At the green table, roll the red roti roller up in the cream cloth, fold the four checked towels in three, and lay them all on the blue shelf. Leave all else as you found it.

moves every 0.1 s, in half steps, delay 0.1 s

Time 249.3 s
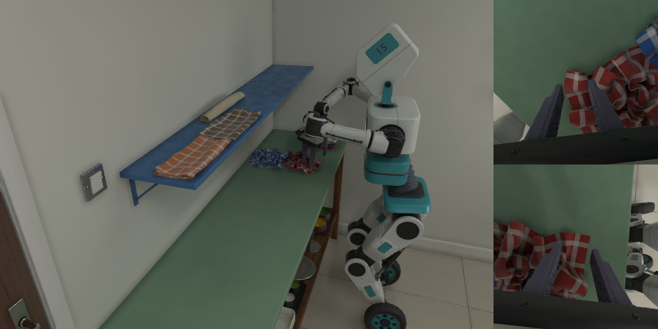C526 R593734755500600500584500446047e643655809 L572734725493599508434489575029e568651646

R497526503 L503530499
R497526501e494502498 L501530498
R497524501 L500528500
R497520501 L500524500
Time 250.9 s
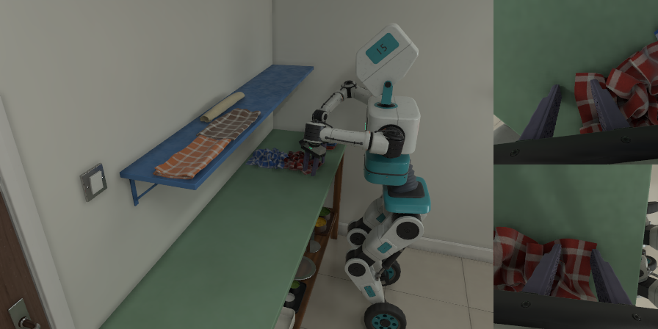C526 R591745756500600499584500446047e641658809 L574745722491599511437485576048e566656644

R500502500 L504500495497500497500
L505500493497500497500
L504500495495500496500
L504502495493500495500
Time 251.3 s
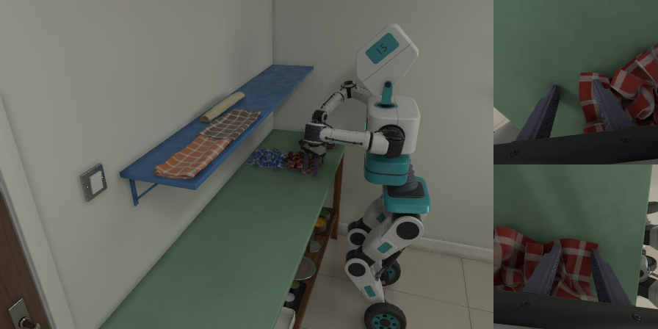C526 R591745756500600499584500446047e641658809 L575745721493599509436489576054e566656644

L503502497492500494500
L502502501492500494500
L502502501494500493500
L500502500494500493500
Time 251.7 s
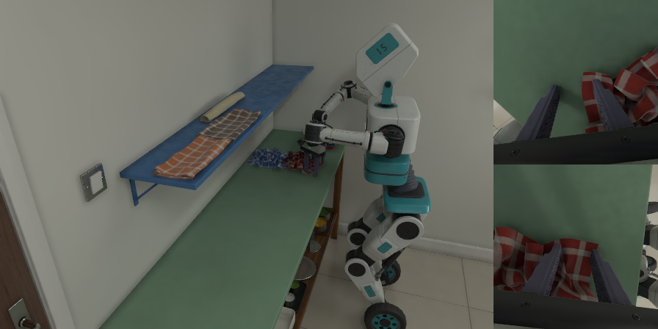C526 R591745756500600499584500446047e641658809 L576746720497600503436496577054e567657647

hold
L500502500
hold
hold
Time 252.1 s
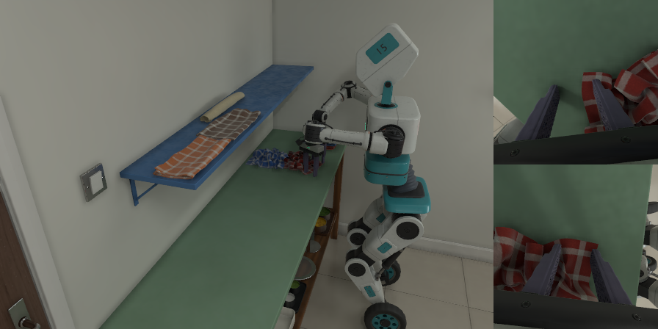C526 R591745756500600499584500446047e641658809 L576746720500600501436500577054e568658648

hold
L498502499494500498500
L498502499490498493500
L502502496e506500518
L503504493496500498500
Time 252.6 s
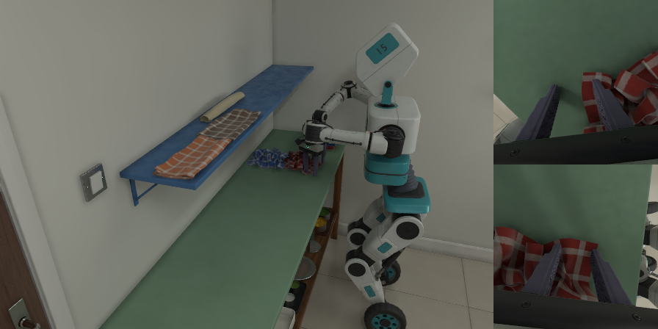C526 R592745756500600499584500446047e641658809 L576746720502600497436504576054e568659650

L507506488
L513504486
L516504483
L517504481
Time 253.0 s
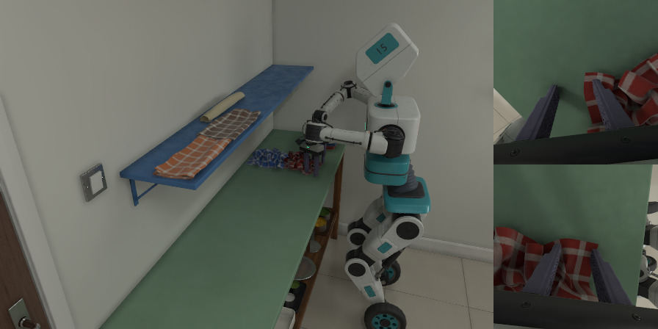C526 R591745756500600499584500446047e641658809 L577746719502600496436504576054e568658649

L518504479
L516504478
L515504480
L513502484
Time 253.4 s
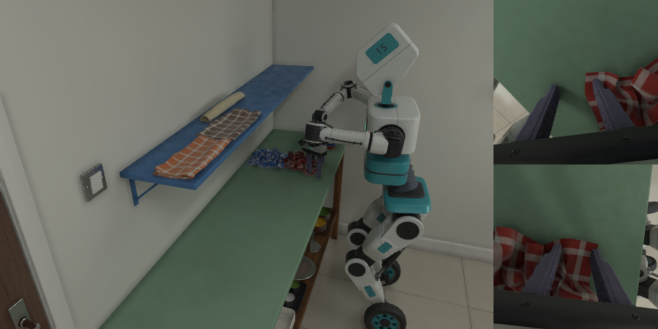C526 R591745756500600499584500446047e641658809 L580746715502600497436504576054e567657646

L509500489
L504496495
L501490503503500503500
L498486510508500506500
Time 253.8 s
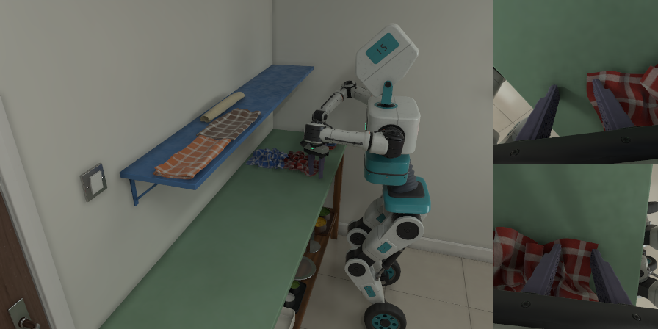C526 R591745756500600499584500446047e641658809 L582746713503600496436505576054e567657645

L490486518
L481490525502500501500
L474494530e508498523
L473498532
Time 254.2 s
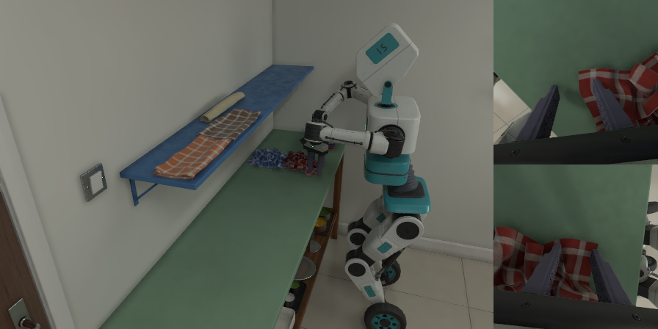C526 R591745756500600499584500446047e641658809 L580743717500600500436500576054e567655646

L478506526
L486512518
L490514509
L497512503
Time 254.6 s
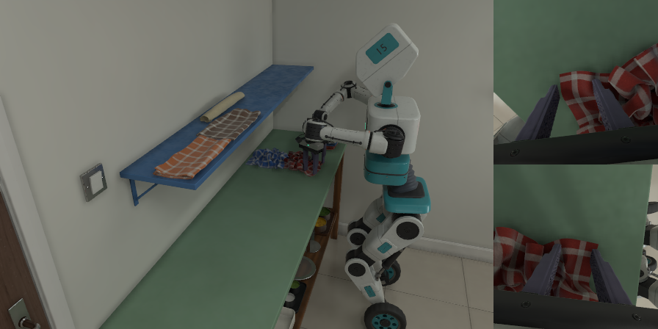C526 R591745756500600499584500446047e641658809 L575744722500600500436500576054e568657650

hold
hold
hold
hold
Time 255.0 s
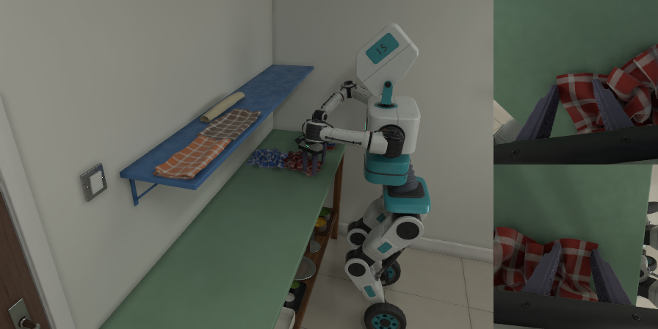C526 R591745756500600499584500446047e641658809 L575745723500600500436500577054e569658651

L499500502500500500493
L497498503
hold
L498500504
hold
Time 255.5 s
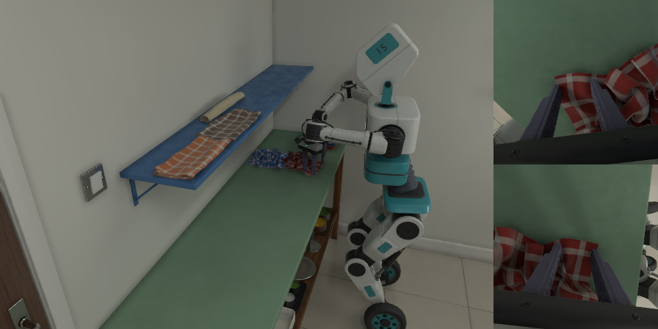C526 R591745756500600499584500446047e641658809 L574745723500600500436500577047e569658651

hold
hold
R500502500 L498502499
R500506500 L498506499
R500508500 L500508500
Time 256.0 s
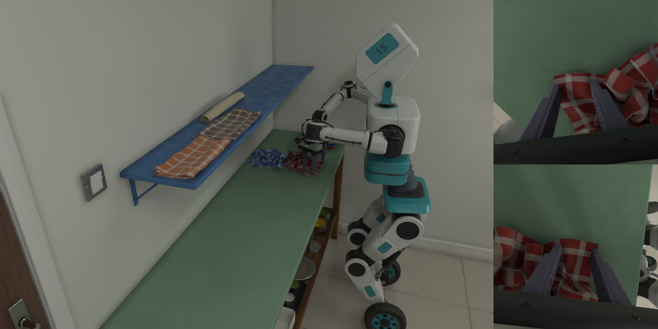C526 R591746756500600499584500446047e641658809 L574745723500600500436500577047e569658651

R498508499 L500510500
R500508500 L500510500
L500510500
R498508499500500500494 L499510502500500500495
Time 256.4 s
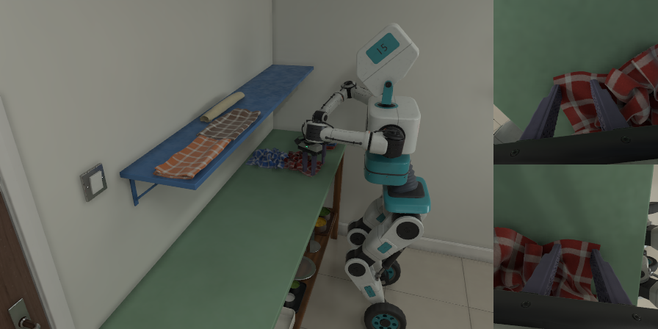C526 R592746756500600500584500446047e641659809 L574746723500600500436500577047e569659651

R497508501
R495508502498500499490 L497510503500500500490
L496508505
R492508503500500500490 L496508505500500500490
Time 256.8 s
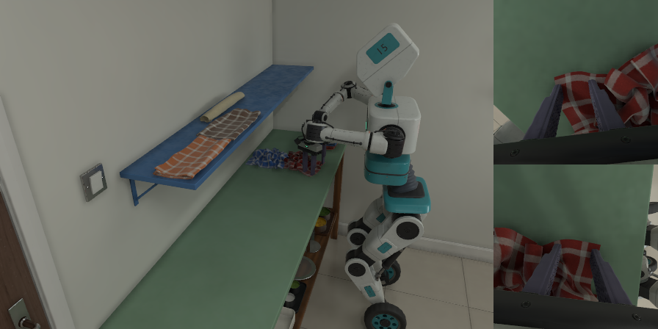C526 R591746756500600500584500446043e641659809 L574746724500600500436500577038e569659652

R497508503500498500494 L496508505
R494508504500500500490 L496508505500500500496
L496508505
R494508504500500500495 L496508505500500500494
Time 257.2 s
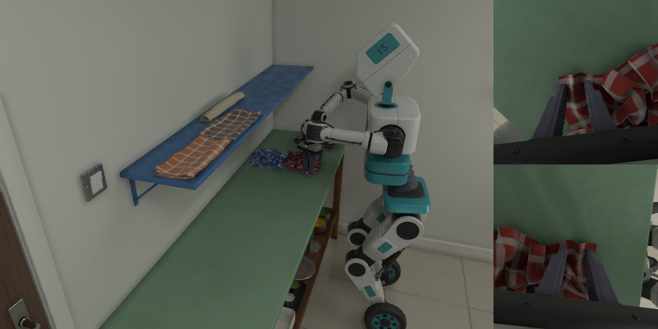C526 R590746756500600500584500446028e640659809 L573746724500600500435500576029e569659652

L495508507
R494508504500500500495 L496508505500500500496
R493508506 L495510507
R494508504500500500495 L496510505500500500494
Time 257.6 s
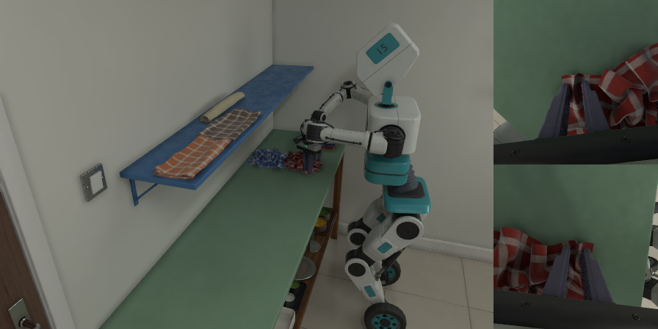C526 R590746757500600500584500446018e640659809 L573746725500600499435500576019e569659653

R493508506 L495508507
R494508504500500500496 L496508505500500500496
R493508506 L495508507
R493508506500500500495 L493510506500500500495
